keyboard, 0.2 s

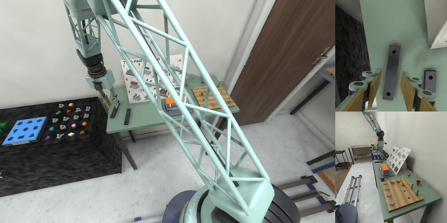R -370 658 622, 0 100 0, 100 0 -8, 42. Camera 726, 0 76 64, 100 0 0

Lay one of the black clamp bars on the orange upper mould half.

-
